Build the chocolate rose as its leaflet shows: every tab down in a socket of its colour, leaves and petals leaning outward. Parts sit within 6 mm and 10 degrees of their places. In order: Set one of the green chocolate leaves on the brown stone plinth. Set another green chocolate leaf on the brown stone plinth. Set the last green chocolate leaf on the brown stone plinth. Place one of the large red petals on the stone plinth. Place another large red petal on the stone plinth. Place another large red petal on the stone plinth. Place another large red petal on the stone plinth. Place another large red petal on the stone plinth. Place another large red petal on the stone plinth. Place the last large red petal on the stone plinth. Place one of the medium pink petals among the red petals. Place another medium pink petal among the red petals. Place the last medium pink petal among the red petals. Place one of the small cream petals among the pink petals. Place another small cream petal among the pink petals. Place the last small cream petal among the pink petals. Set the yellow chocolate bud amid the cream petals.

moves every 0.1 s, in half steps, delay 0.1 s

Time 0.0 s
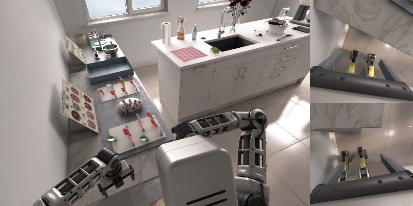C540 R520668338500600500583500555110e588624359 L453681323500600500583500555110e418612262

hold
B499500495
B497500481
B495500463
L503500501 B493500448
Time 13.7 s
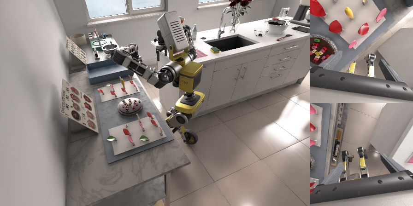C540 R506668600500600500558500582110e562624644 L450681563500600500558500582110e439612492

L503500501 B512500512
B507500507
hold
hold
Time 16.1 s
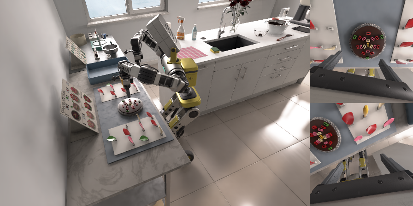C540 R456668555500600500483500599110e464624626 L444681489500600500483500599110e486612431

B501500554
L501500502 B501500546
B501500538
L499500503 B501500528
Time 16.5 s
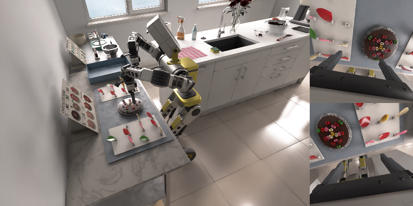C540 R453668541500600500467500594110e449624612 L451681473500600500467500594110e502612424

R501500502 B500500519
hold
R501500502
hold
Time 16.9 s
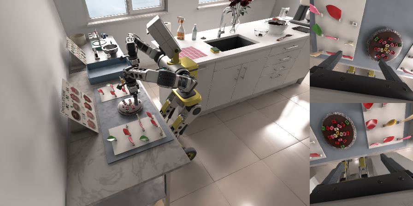C540 R452668536500600500461500592110e443624607 L454681469500600500461500592110e508612422

L498500501
hold
hold
R493500503 L501500493
R482500509500500500489 L505500485500500500487
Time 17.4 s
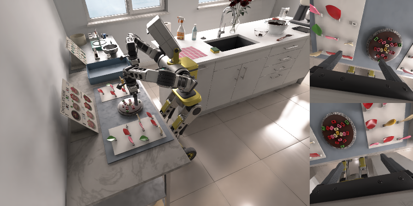C540 R452668536500600500461500592110e444624607 L454681469500600500461500592110e507612423

R463500520 L510500466
R441500529500500500486 L516500446500500500483
R415500540 L524500423
R397500549500502500485 L530500405500502500480e565518454
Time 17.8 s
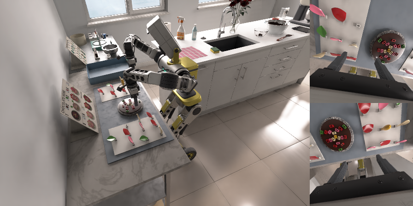C540 R444668540500600500461500592085e444628611 L456681462500600500461500592080e512613418

R387502557 L531502392e571522453
R382506560501500502489 L533504387e572532455
R379518559501500502500 L534516384e570538460
R379536559 L534530389e563544465
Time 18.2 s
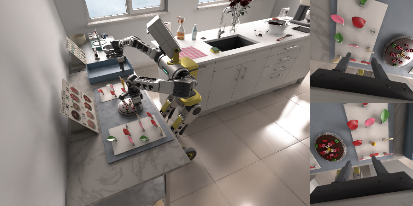C540 R421668552501600500462501592059e446634617 L462681439500600501462499593060e527619407

R379556559 L529550403e549558467
R383574557 L524566421e534560473
R393584551 L516570444e523548482
R406586545501502502500 L510562466498502501500e514540488
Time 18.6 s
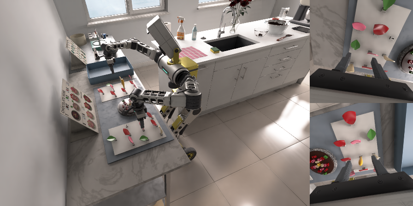C540 R396680565501600500462501593059e444639616 L468691418500600501462499593060e538631400

R429584534 L506544482e503532492
R453576522 L501528493e498516496
R474556511 L499514498
R490536502
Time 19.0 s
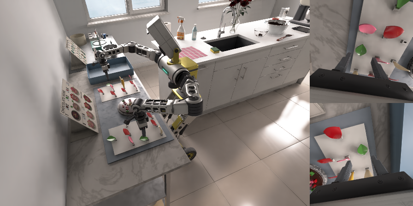C540 R380697573501600500463501593059e440644612 L470701413500600500463500593060e540637398

R497518497
hold
hold
hold
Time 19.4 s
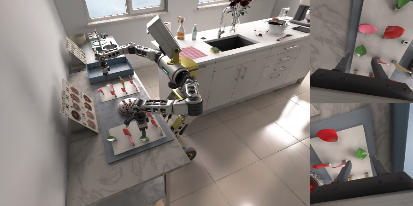C540 R379702574501600500463500593059e440646612 L470702413500600500463500593060e540637398

L500508500
L502518499
L502540499
R500500500 L499556498
L500566500
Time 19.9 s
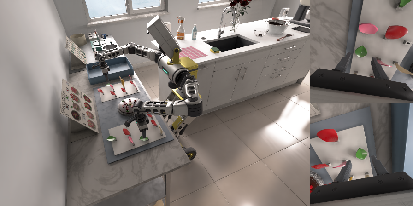C540 R379702573500600500463500593059e440646612 L470706413500600500463500593060e539638398

L500562500e494528496
L500546500
L499526498
L499510498
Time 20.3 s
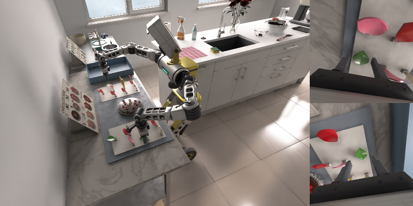C540 R379702573500600500463500593059e440646612 L470719413500600500463500593060e537644397

hold
hold
L501500502500500500481
hold
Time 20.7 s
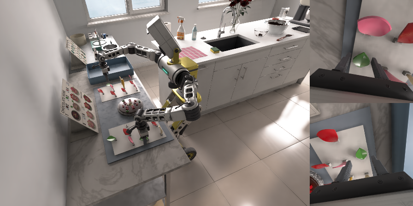C540 R379702573500600500463500593059e440646612 L470720413500600500463500593060e537644397

L500500500
hold
L500498500
L500494500500500500496
L500488500
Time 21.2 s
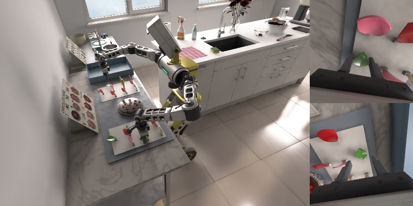C540 R379702573500600500463500593059e440646612 L470720413500600500463500593044e537644397

L500482500
L499480498
L497484499
L498490501
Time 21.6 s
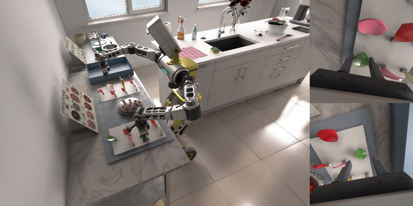C540 R379702573500600500463500593059e440646612 L470716413499600500463500593044e538643397

L500496500
hold
L500500500
hold
L501498502
L500486506500506500500
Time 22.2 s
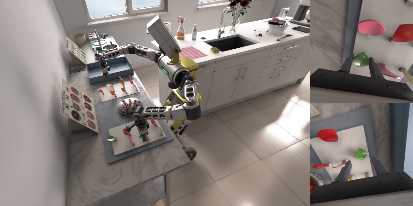C540 R379702573500600500463500593059e440646612 L470715413500600500463500593044e538643397

L499470513500514500500
L498444531500528500500
L495424550500544500500
L493436568499564498500
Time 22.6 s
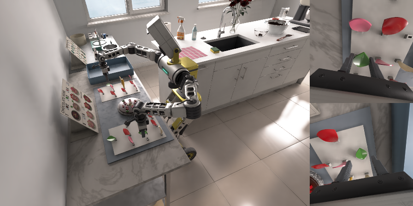C540 R379702573500600500463500593059e440646612 L469707418499600500478500597044e538641398

L492460581501578497500e463472511
L494482589501584497500e454472515
L493494594502586499500
L491500594502588499500
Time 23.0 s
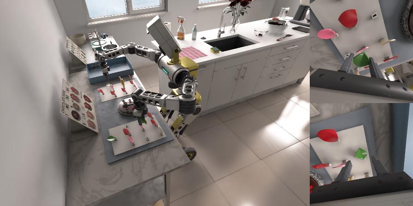C540 R379702573500600500463500593059e440646612 L468699436501600500535500594044e531635400

L493500594502590499500
L493500594504590498500
L491500594504588498500e433488532
L491500594502588499500e431488537
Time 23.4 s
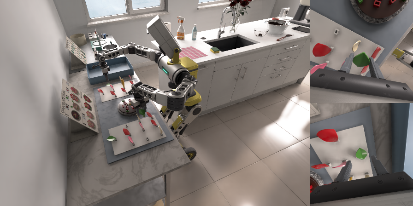C540 R379702573500600500463500593059e440646612 L467699456502600501586498552044e518634404

L493500594503588501500e431494542
L493500594504588500500e432498545
L491500594504588500500
L491502594504588498500
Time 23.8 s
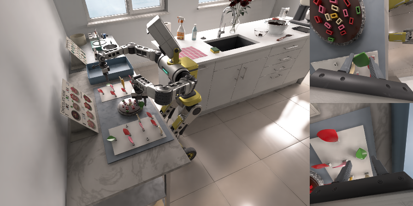C540 R379702573500600500463500593059e440646612 L465699476502600501599498488044e503632414

L493500592504588500500
L493500592504588500500e442506563
L493502587504584500500e447506565
L493514577503572501500e454516560
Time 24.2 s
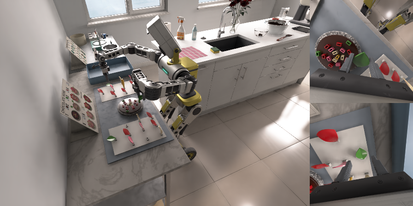C540 R379702573500600500463500593059e440646612 L464699496504600501571498430044e489633427

L495526561503558503500e465520547
L497540540503540501500
L498548522503522501500
L498538512502510499500
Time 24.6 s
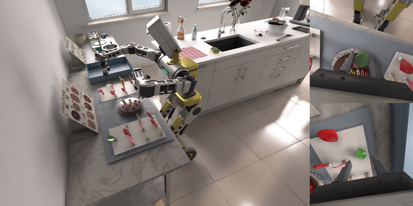C540 R379702574500600500463500593059e440646612 L463705508504600501540500408044e481637438

L500522504
L500510500
hold
hold
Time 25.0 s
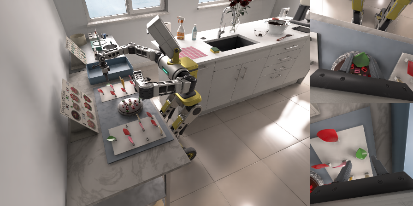C540 R379702573500600500463500593059e440646612 L463710509504600502537500407044e480641440

R500508500501500502500 L502502499
R500518500 L502504499501498502500
R500538500 L500506500
R500556500 L500508500
R500564500 L500514500
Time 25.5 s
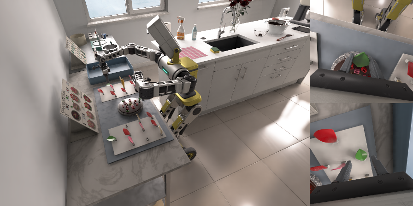C540 R379706573499600500463500593059e440648612 L464711509503600502538501407044e480642439

R500560500 L500516500
R502544499e499510498 L500514500
R500526500e499504498 L500510500
R500510500
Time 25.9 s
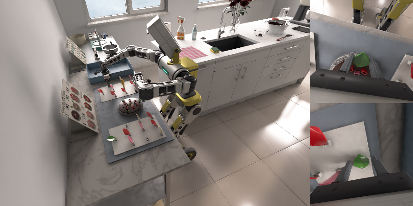C540 R379719573500600500463500593059e439652611 L464714509504600502538501407044e480643439

hold
hold
R500498500500500500483
hold
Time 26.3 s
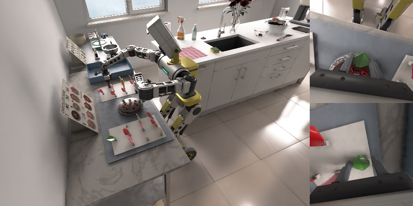C540 R379720573500600500463500593059e439652611 L464714509503600502538501407044e479644439

hold
R500500500501500502496
hold
hold
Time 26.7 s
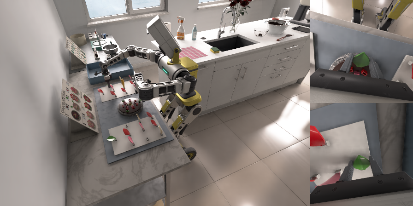C540 R379720573499600501463499593044e439652611 L464714509503600502538501407044e479644439

hold
R500494500
R500488500
R499482498
R499480498
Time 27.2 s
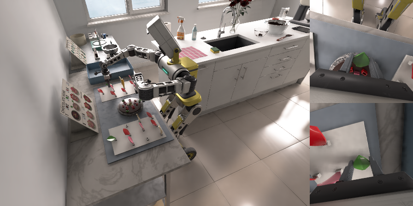C540 R379718573499600501463499593044e440651612 L464714509503600502538501407044e479644439

R499484498
R500490500
hold
hold
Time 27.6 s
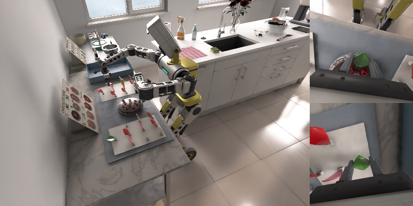C540 R379715573499600501463499593044e440650612 L464714509503600502538501407044e479644439

R500500500
hold
L500500500500500500510
hold
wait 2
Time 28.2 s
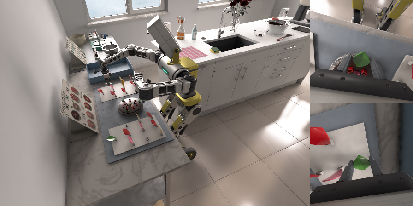C540 R379715573499600501463499593044e440650612 L464714509503600502538501407054e479644439

R500498500 L500498500
R500494500 L499490498
R503484497 L498478496500498500500
R508468488500506500500 L494470490498490501500
R513452479500512500500 L488468477497478499500
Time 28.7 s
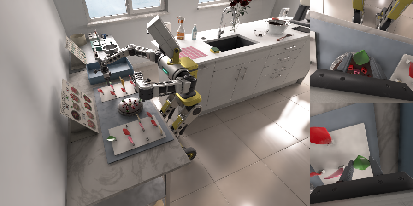C540 R379713573499600501463499593044e440650612 L463711508503600502539501408054e480642439

R521446467500516500500 L481478460499462498500
R530450457500522500500 L474492443499446498500e524484464
R539466443500530500500 L466500428497432499500e528490458
R546482433500534500500 L460500419496422500503e531496455
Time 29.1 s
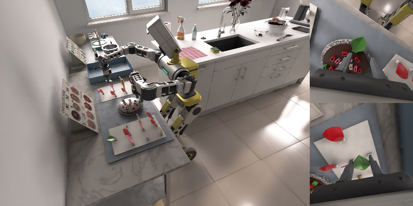C540 R384702565498600501477499597044e440646612 L458707499503600502567499425054e483639433

R550494427500538500500 L458500414496418500500e532500457
R552498422500542500500e487486473 L457500412496418502500e532494463
R553500420500542500500 L459500411498416501500e531496465
R554500421500542500500 L457500412497416499500e527496471
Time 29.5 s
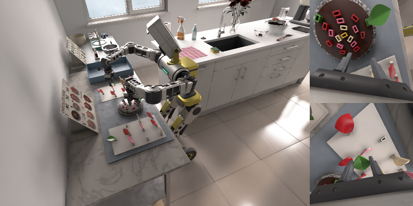C540 R395701549498600502506498600044e438643608 L449707480502600501597498477057e490638424

R554500421500542500500 L457500412497416499500
R554500421501542502500 L457500412497416499500
R552500422501540502500 L459500411498416501500
R550500427498538501500 L457500412496416502500e512502488
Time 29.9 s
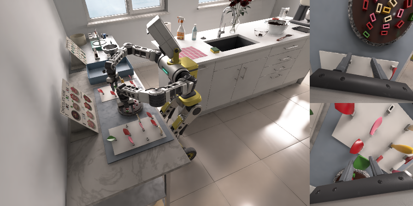C540 R407701532498600503536498593044e434641598 L440707461502600502592497540057e495639419

R543506437498534501500 L457500412496416502500e505498496
R535514449499528503500 L457500412498418501500e498500501
R525524461500522500500 L457500412498418501500
R519530473500516500500 L457500412498416501500
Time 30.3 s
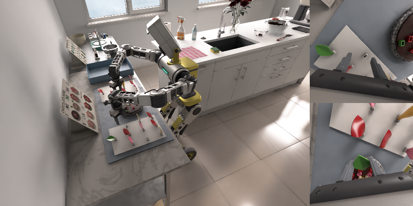C540 R415703519497600503557499582044e431640588 L430707442501600501551499586057e496639417

R511532485 L458500414498416501500
R506528493500502500500 L459500417498420501500
R501518497498502501500 L465502426498430501500
R500510500 L470506437498440501500
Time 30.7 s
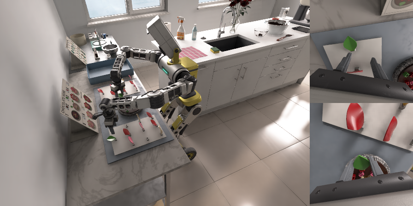C540 R417709516498600504561499579044e430643584 L421707424501600501492499600057e493643420

R500504500500500500500 L477516455498456501500
L484524472498472501500
L492526486498486501500e488514512
L497522493e496504506
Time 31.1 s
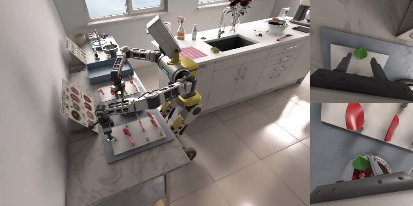C540 R417710515497600503562499579044e430644584 L417711415500600500463500593057e488648425

hold
L498504501
hold
hold
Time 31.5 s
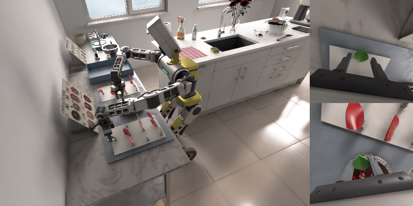C540 R417710515497600503561499579044e430644584 L416713415500600500463500593057e487648426

hold
R501502502 L500506500
R499504503500502500500 L500512500
R498508501 L498524501
R500510500 L498530501
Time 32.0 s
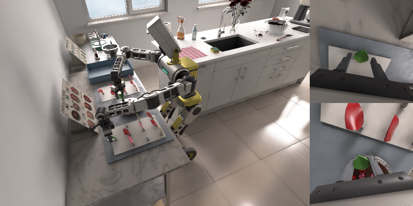C540 R417710516497600503562499578044e430644584 L416715415500600500463500593057e487649426

R502512499 L500526500
R502514499 L500516500
R500514500
R500510500 L500504500
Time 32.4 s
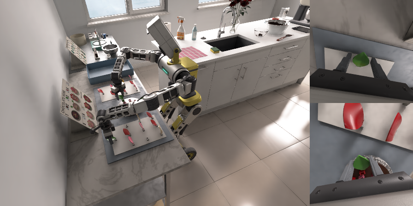C540 R417713516497600503562499578044e430645584 L416720415500600500463500593057e486652427

R500504500
L500500500
L500498500500500500485
R500500500
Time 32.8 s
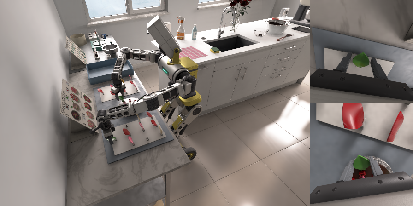C540 R417714516497600503562499578044e430646584 L416720415500600500463500593057e486653427

L500500500
L500502500500500500496
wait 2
L500500500
L500496500
L500488500
L500480500
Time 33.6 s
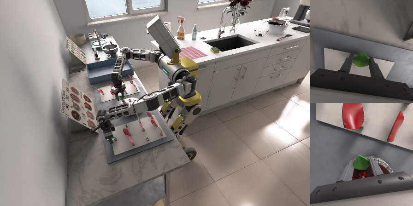C540 R417714516497600503562499578044e430646584 L416720415500600500463500593044e486652427

L500478500
L497482499
L499490498
L500496500
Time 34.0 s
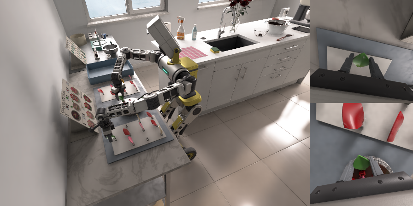C540 R417714516497600503562499578044e430646584 L416716415500600500463500593044e487650426

hold
hold
hold
R500500500500500500510
hold
